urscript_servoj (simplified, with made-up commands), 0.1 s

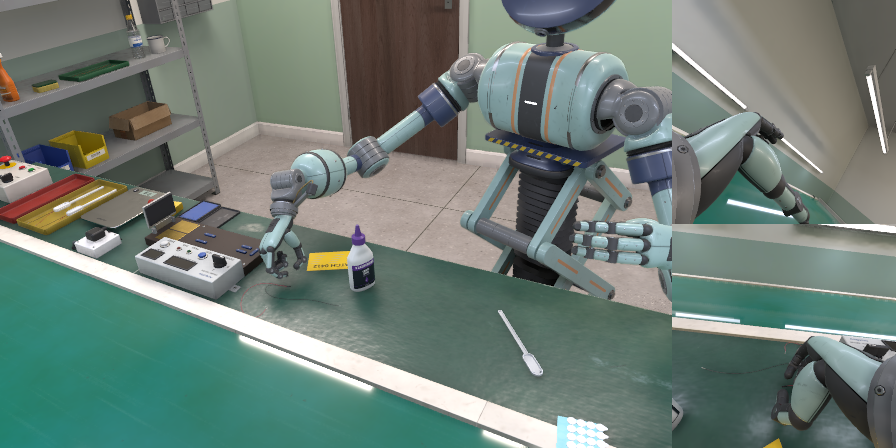R joints 52 26 -32 68 59 -64 17, 709 -183 774, -6 45 -89, 99 13 -1, 9, tips 18 30 106, 18 64 108, 6 43 74, -10 40 67. L joints 14 29 34 111 97 -57 25, 518 378 1043, 42 -91 -2, -82 -37 -43, 96, tips 15 12 123, 21 -106 124, 4 -106 125, -13 -107 122. Torso joints 270. Camera 1205 736 1488, -49 -72 -50, -79 61 -10
right: servoj([0.9019, 0.4571, -0.5584, 1.1890, 1.0310, -1.1187, 0.2909])
right: rq_move(230)
right: set_thumb([0.018, 0.030, 0.106])
right: set_index([0.018, 0.064, 0.108])
right: set_middle([0.006, 0.043, 0.074])
right: set_ring([-0.010, 0.040, 0.067])
left: servoj([0.2407, 0.5011, 0.5960, 1.9356, 1.6888, -0.9896, 0.4405])
left: rq_move(0)
left: set_thumb([0.015, 0.012, 0.123])
left: set_index([0.021, -0.106, 0.124])
left: set_middle([0.004, -0.106, 0.125])
left: set_ring([-0.013, -0.107, 0.122])
set_torso([0.270])

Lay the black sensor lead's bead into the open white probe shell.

right: servoj([0.9053, 0.4479, -0.5595, 1.1641, 1.0315, -1.1079, 0.2758])
right: set_thumb([0.018, 0.029, 0.106])
right: set_index([0.018, 0.065, 0.107])
right: set_ring([-0.010, 0.041, 0.066])
left: servoj([0.2411, 0.5010, 0.5956, 1.9347, 1.6889, -0.9897, 0.4400])
